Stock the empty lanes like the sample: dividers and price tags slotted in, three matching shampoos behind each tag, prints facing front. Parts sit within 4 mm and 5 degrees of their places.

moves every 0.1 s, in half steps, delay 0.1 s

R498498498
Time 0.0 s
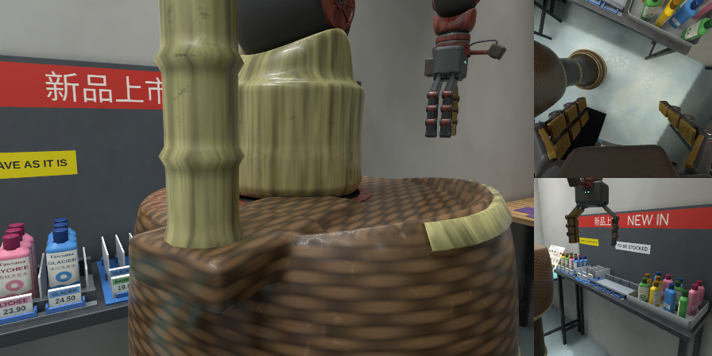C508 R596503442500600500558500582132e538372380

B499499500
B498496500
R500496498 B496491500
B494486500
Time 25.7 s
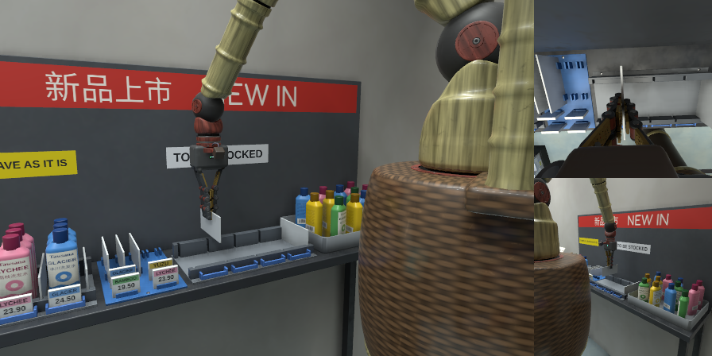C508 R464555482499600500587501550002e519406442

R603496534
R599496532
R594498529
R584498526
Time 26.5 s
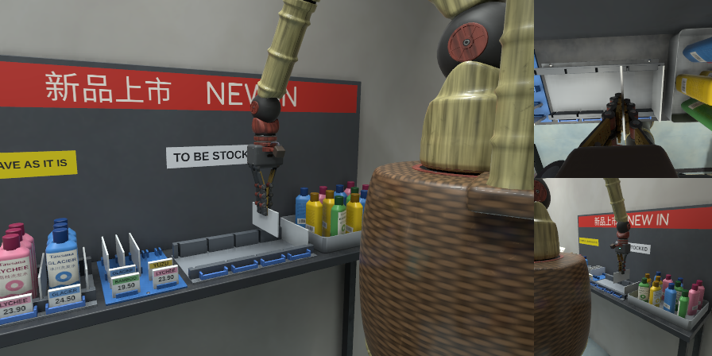C508 R500556494499600500587501550002e539399450

R512516501
R502512498
R500504498
hold
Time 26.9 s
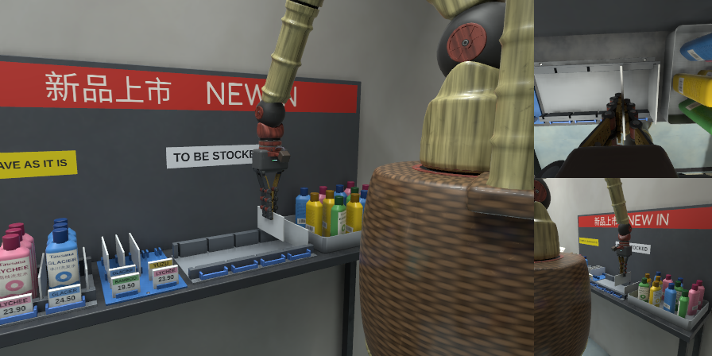C508 R502559495500600500587500550002e538401452

R502498498
hold
hold
hold
hold
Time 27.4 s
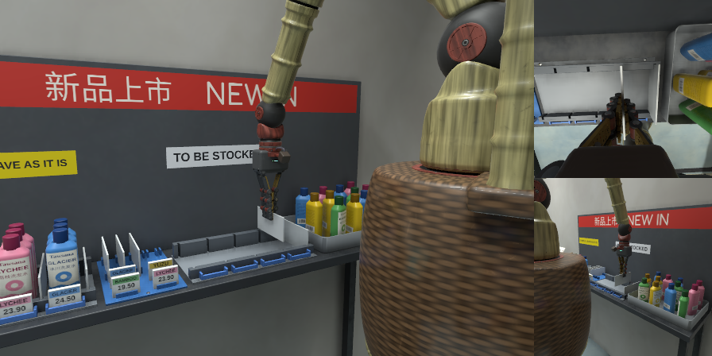C508 R502559495500600500587500550002e538401452

hold
R500496496
hold
R500496496
hold
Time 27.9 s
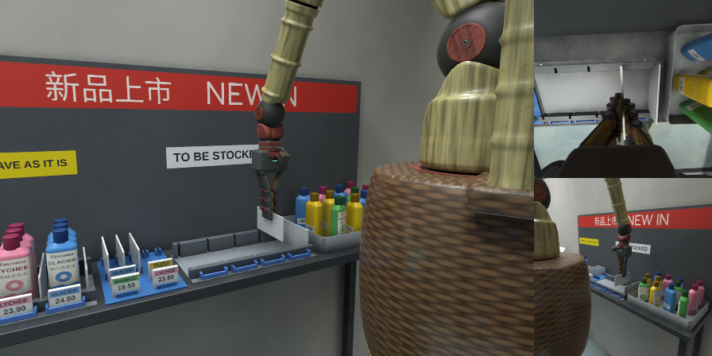C508 R502559495500600500587500550002e538401452

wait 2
R500498500
R500500500
R502504500
R502506498
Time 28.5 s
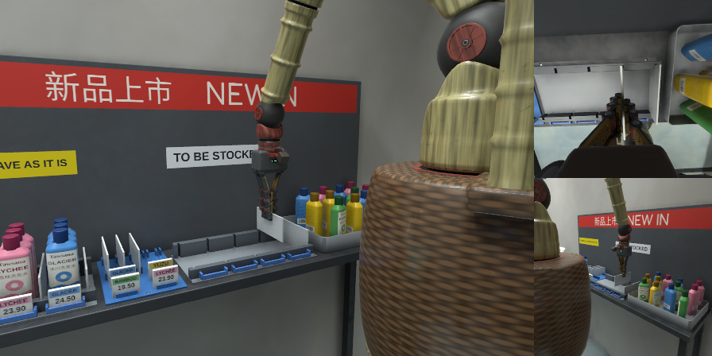C508 R501560495500600500587500550002e538402452

R502508498
R502508498
R502508498
R500508498
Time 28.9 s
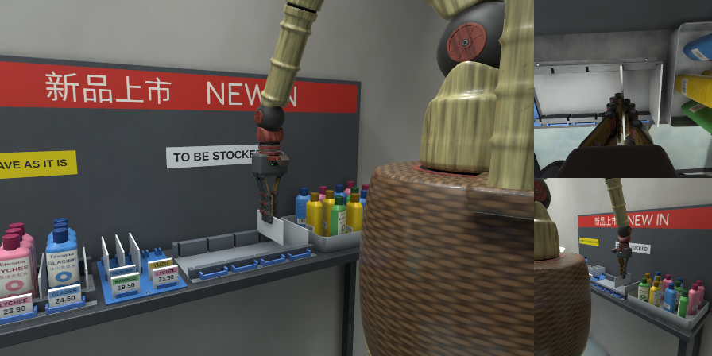C508 R502562495500600500587500550002e537403453

R500508498
R502508498
R502506500
R502506500
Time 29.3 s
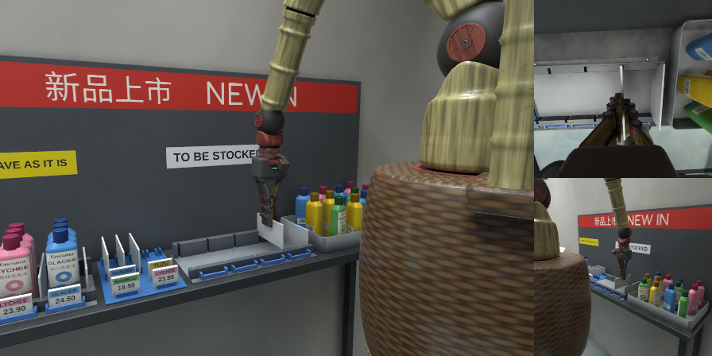C508 R502564495500600500587500550002e536405454

R500508498
R502508496
R502508498
R502508498
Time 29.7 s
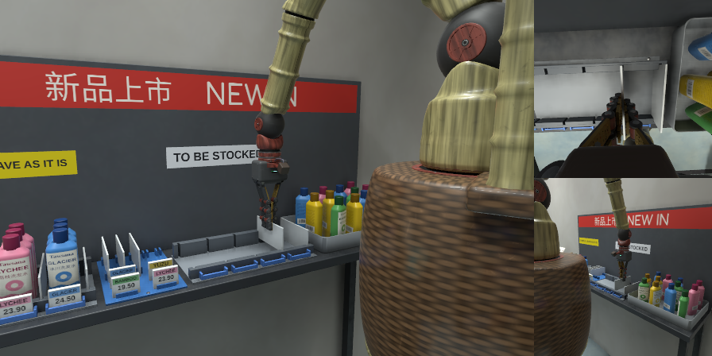C508 R502567495500600500587500550002e536407455

R500508498
R500508498
R502506498
R502508498
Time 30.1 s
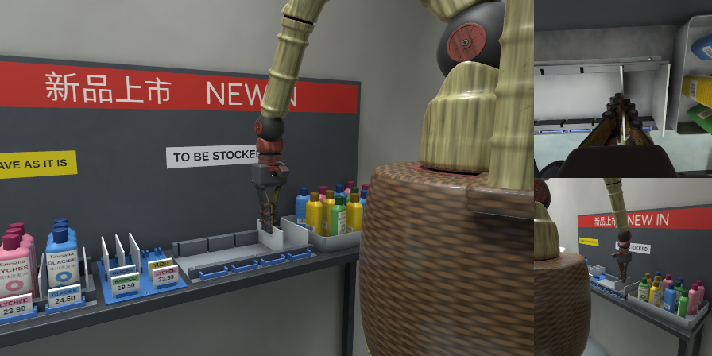C508 R502569495500600500587500550002e535409456

R502508498
R502508498
hold
R502496498
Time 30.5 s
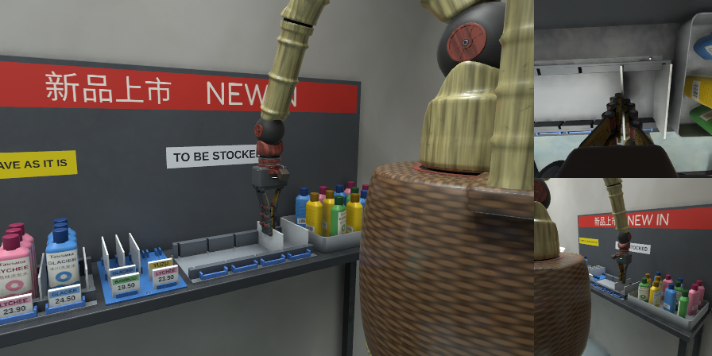C508 R502570495500600500587500550002e535410456

hold
hold
hold
hold
hold
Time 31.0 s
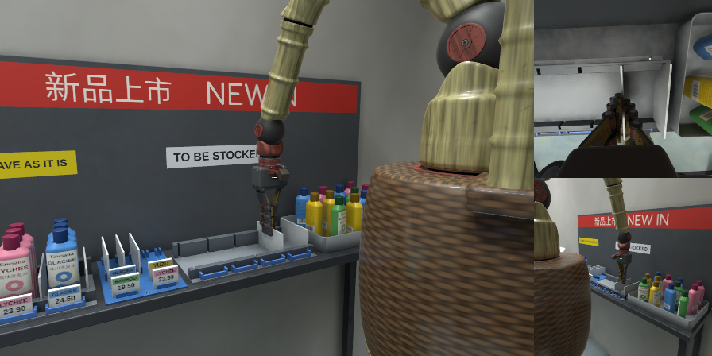C508 R502570495500600500587500550002e535409456

R500496498500500500512
hold
hold
hold
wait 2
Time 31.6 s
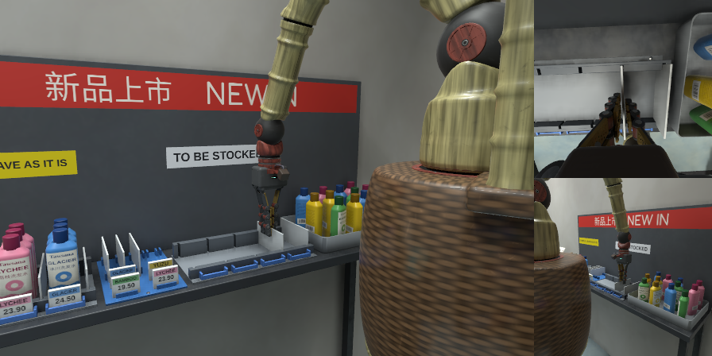C508 R501570495500600500587500550016e535409456

R502486498
R502464498
R486444495
R459440484
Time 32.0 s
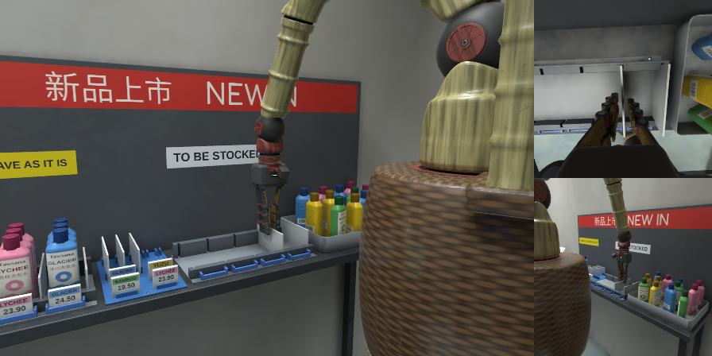C508 R501566495500600500587500550018e536405453

R428452473
R405474465
R395492460
R391498461
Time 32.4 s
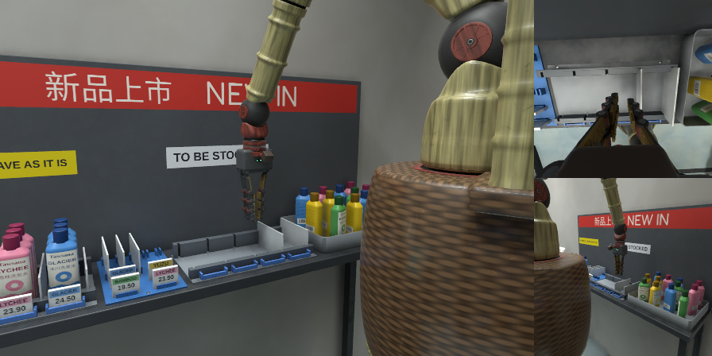C508 R485558489500600500587500550018e528404447

R393498460
R395496460
R397496460
R395496462
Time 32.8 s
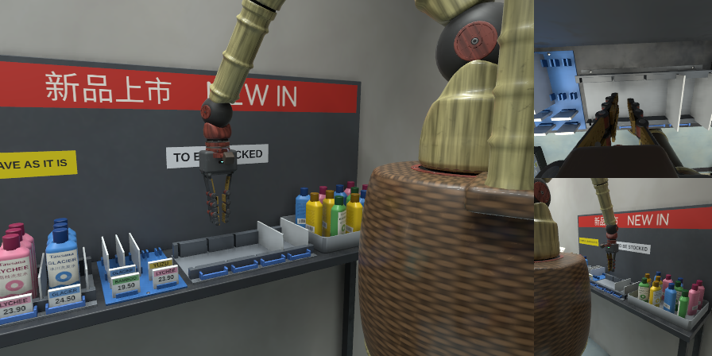C508 R462558481501600500587499550018e516409441

R395498462
R393496464
R395496464
R395496464
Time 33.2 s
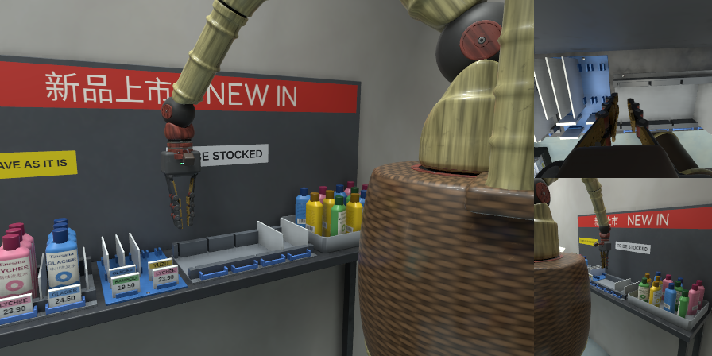C508 R439558472501600500587499550018e505417436

R401498464
R413500467
R434506476
R463516486
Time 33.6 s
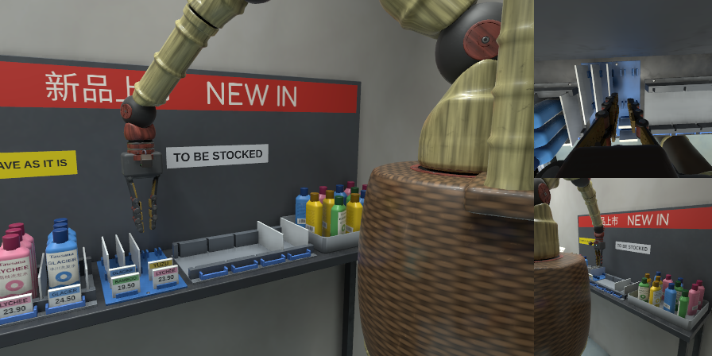C508 R421559466501600500587499550018e497425433

R486518495
R500510498
R502498500
hold
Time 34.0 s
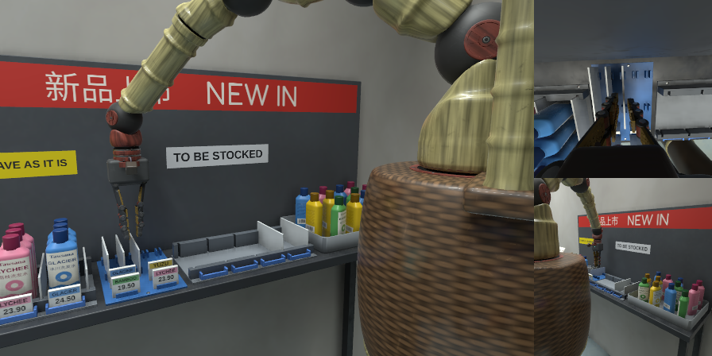C508 R415562464500600500586500550018e494430432

hold
hold
hold
hold
R506496503
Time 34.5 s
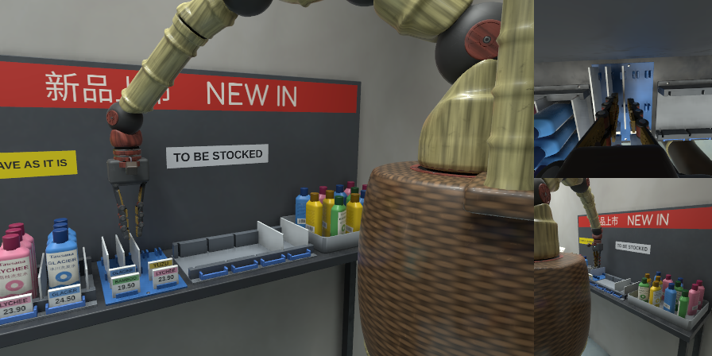C508 R415562464500600500586500550018e494430432

hold
hold
hold
R506514501
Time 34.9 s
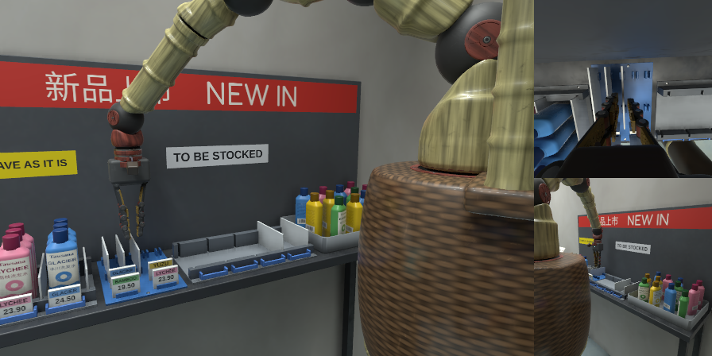C508 R415562464500600500587500550018e494430432

R508532501
R508540499
R504532498
R502516500
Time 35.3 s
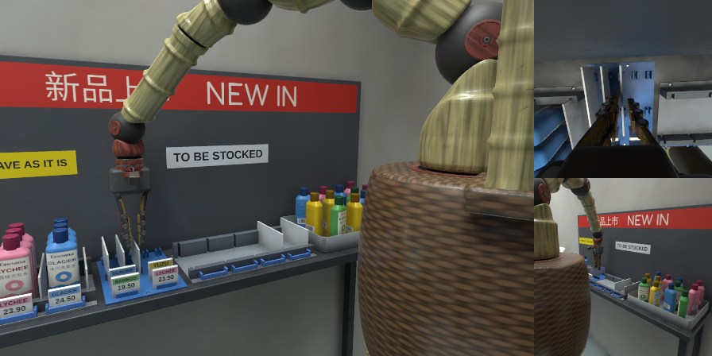C508 R416570464500600500587500550018e493435433

hold
R504494500
hold
hold
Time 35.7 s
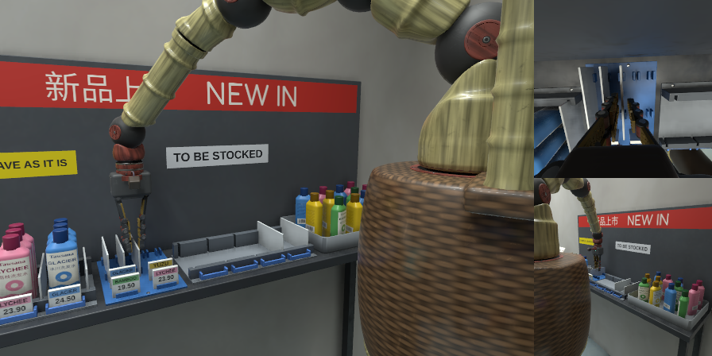C508 R416571464500600500587500550018e493435433

hold
R502496500500500500482
hold
hold
hold
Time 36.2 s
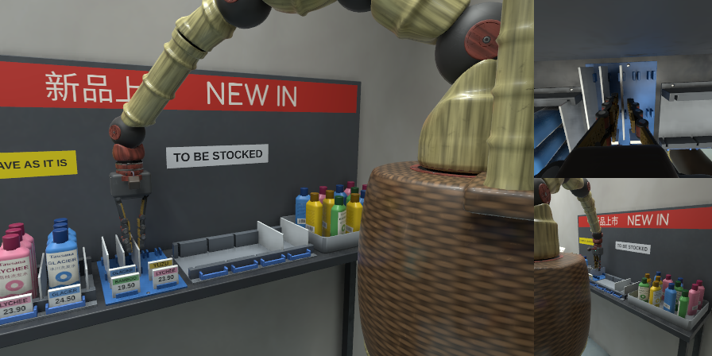C508 R416571464500600500587500550015e493435433

hold
hold
hold
hold
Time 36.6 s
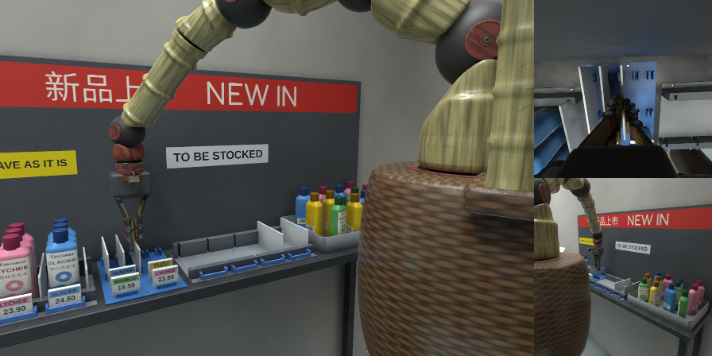C508 R416571464500600500586500550003e493435433

hold
hold
R504484500
R504464500
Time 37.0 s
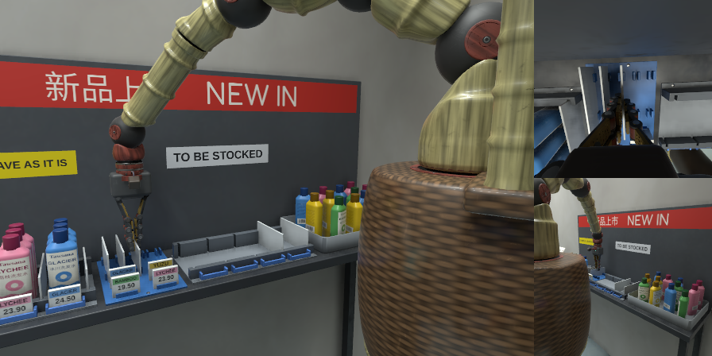C508 R416571464500600500587500550002e493435433

R512440503
R525424506
R549430513
R576456521
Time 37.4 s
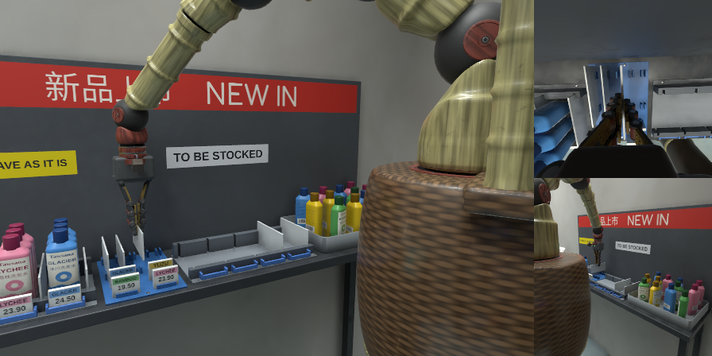C508 R421557465499600500587500550002e498423432

R598482530
R603494532
R603496532
R604496528
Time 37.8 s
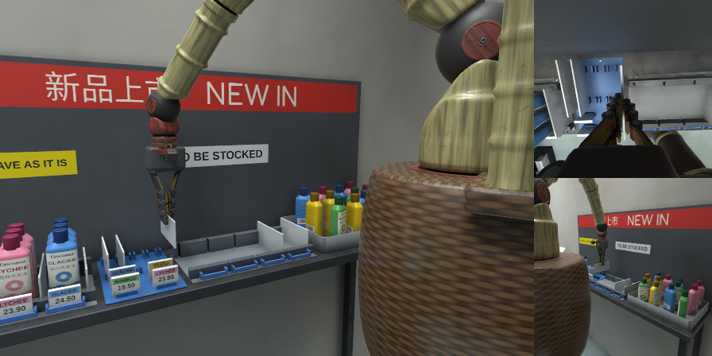C508 R438555471499600500586501550002e506414435

R604496528
R604496528
R602496530
R596496529
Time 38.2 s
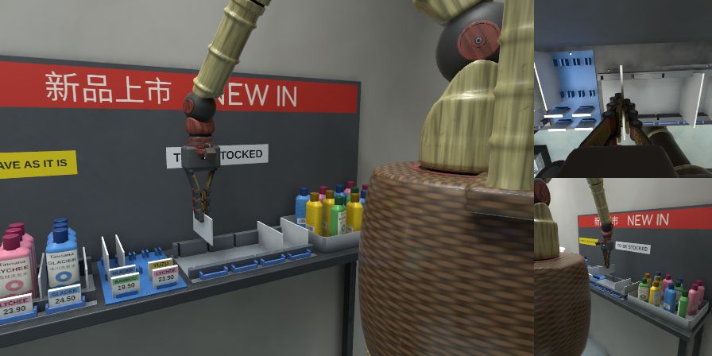C508 R462555478499600500587501550002e519405440

R590496527
R580498522
R567500519
R555500515
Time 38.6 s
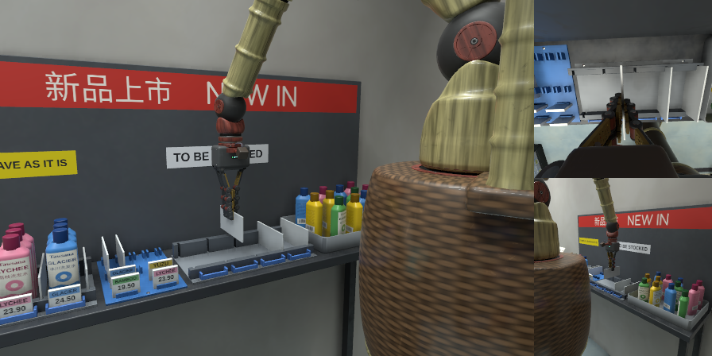C508 R479556483499600500587501550002e527402443

R539504512
R522514506
R508516501
R502508498
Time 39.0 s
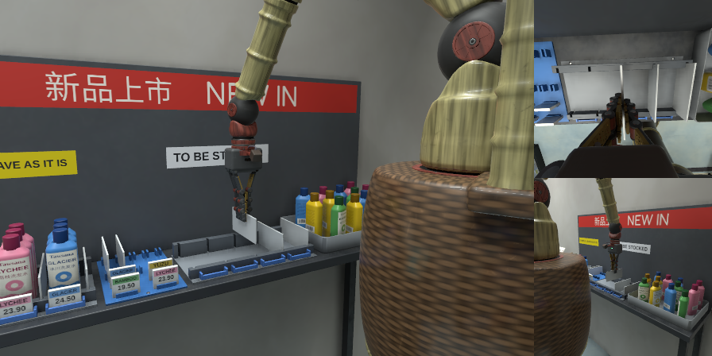C508 R484558484500600500587500550002e529402445

hold
R502498498
hold
hold
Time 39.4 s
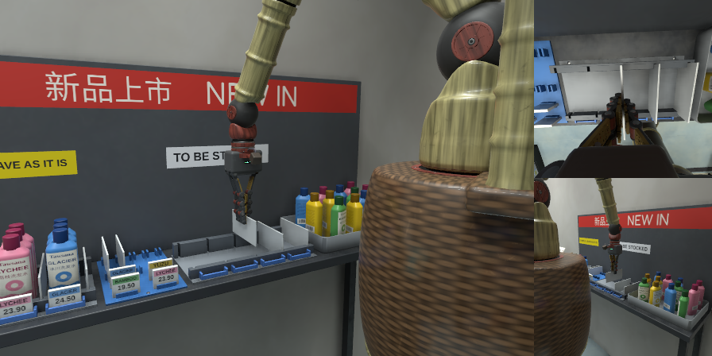C508 R484559484500600500587500550002e529403445

hold
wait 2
R500496498
hold
hold
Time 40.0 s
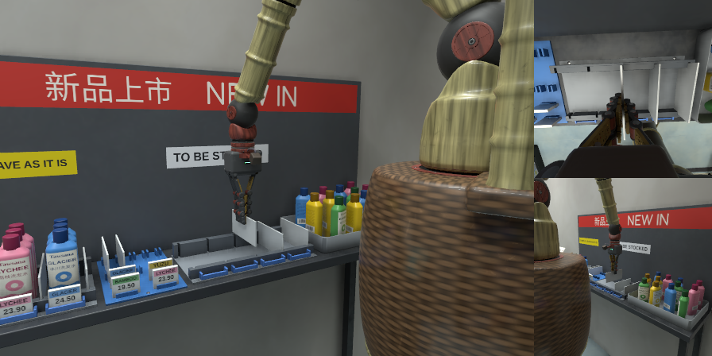C508 R484559484500600500587500550002e528403445

hold
R502498500
R504500500
R504502500
R502506500
R502508500
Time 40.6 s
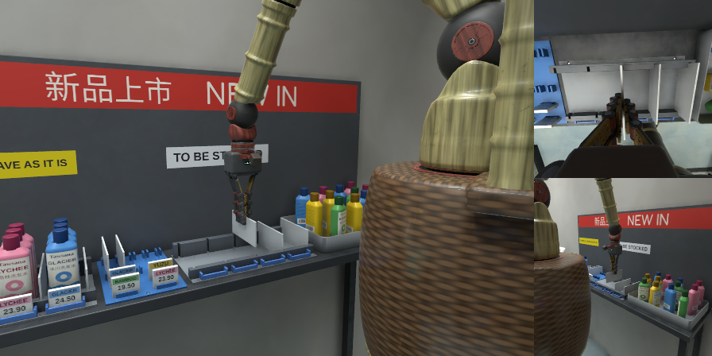C508 R484560484500600500587500550002e528404446

R502508498
R502506498
R502506498
R502508500
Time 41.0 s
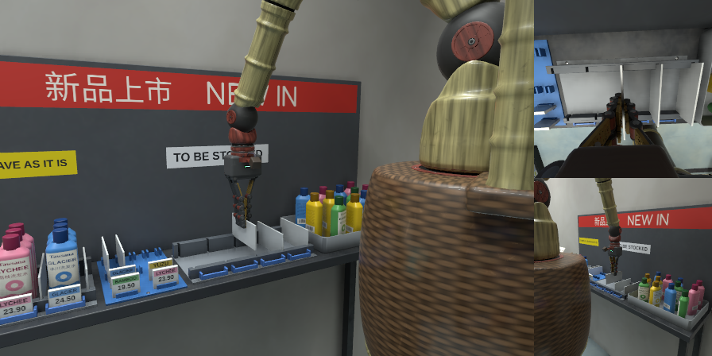C508 R484562484500600500587500550002e527405446

R502508500
R502508500
R504508498
R504508498
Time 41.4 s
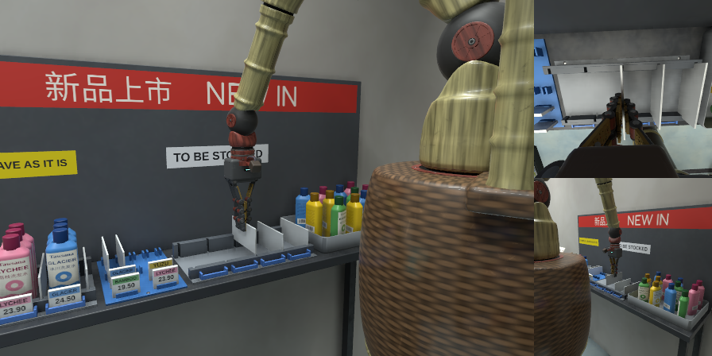C508 R484565485500600500587500550002e526407447

R502508500
R502508500
R502508500
R502506498
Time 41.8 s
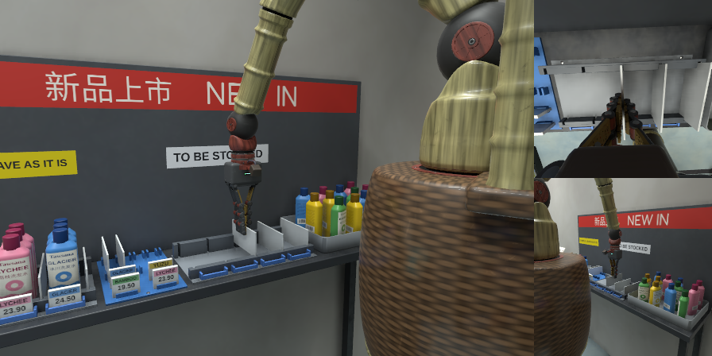C508 R484567485500600500587500550002e526408448

R502506498
R502508498
R502508498
R502508498
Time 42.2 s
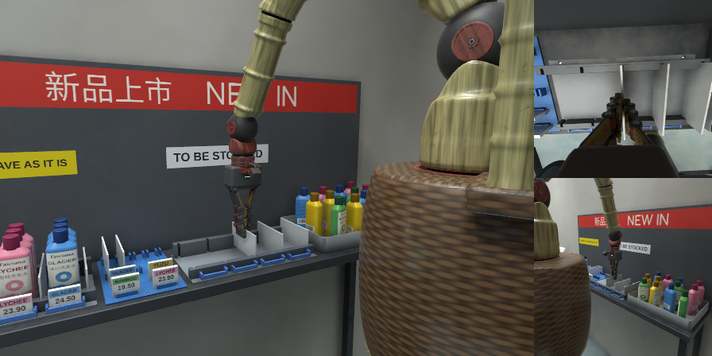C508 R484569485500600500587500550002e525410449

R502508500
R502506500
hold
R502496498
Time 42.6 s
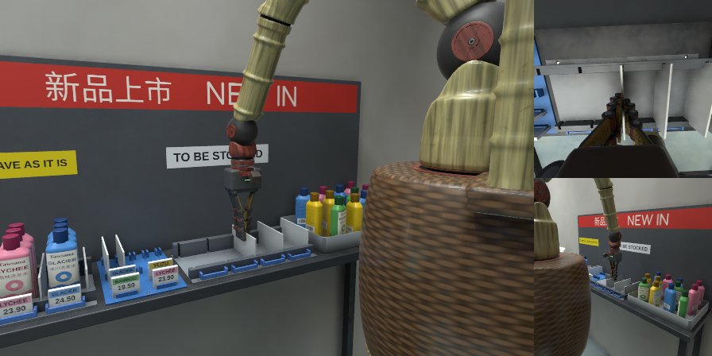C508 R484571485500600500587500550002e524411449

hold
hold
hold
hold
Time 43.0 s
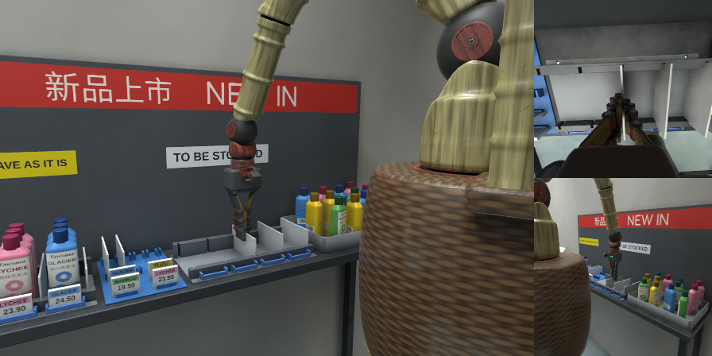C508 R484571484500600500587500550002e524411449

hold
R504496500500500500512
hold
hold
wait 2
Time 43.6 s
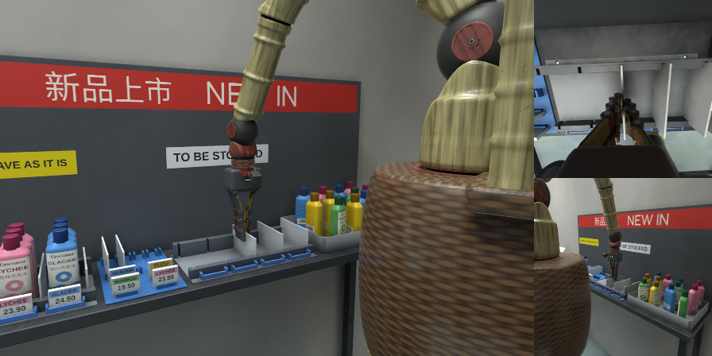C508 R484571485500600500587500550013e524411449

hold
R502488498
R502466498
R490444495
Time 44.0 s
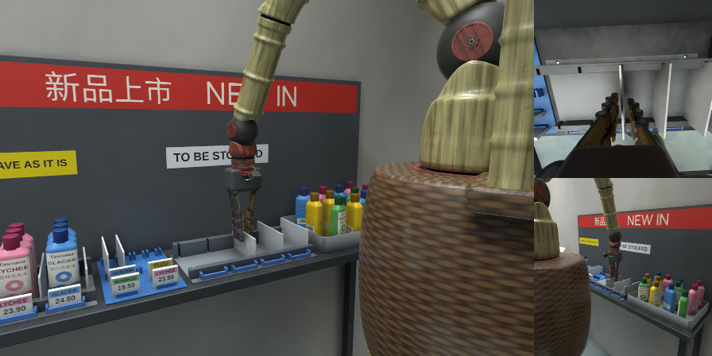C508 R484569484500600500587500550018e525409448

R463438486
R432450477
R405474469500500500500
R393492465
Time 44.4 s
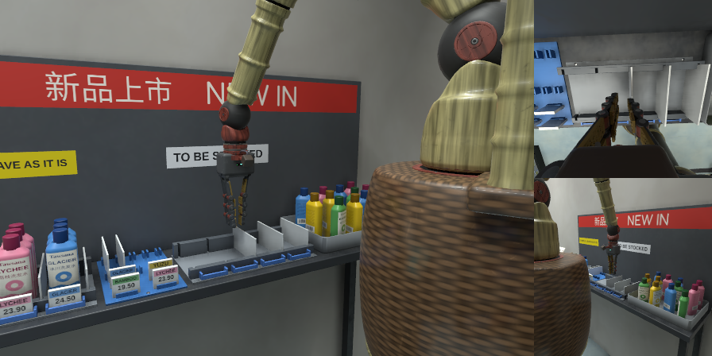C508 R474558481500600500587500550018e522405442

R391498463
R393496464
R395496464
R395496464
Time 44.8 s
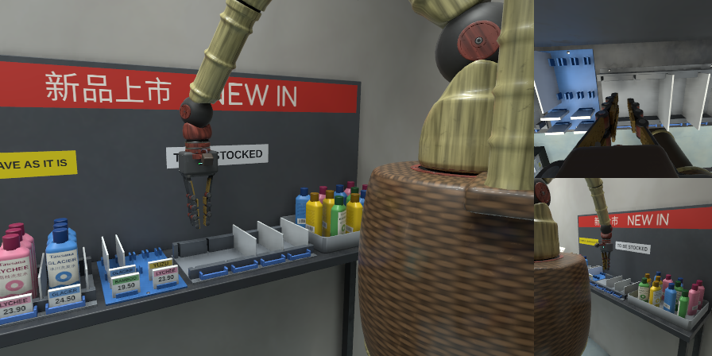C508 R453559475501600500587499550018e513410438

R395496464
R393496466
R393498466
R397498466
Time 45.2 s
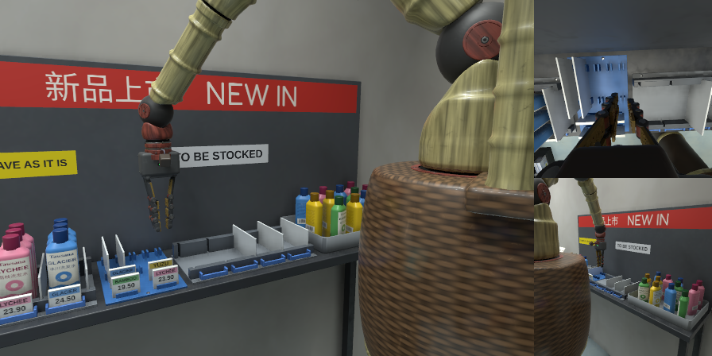C508 R430558467501600500587499550018e502419433

R409500469
R430504477
R461514488
R484518494
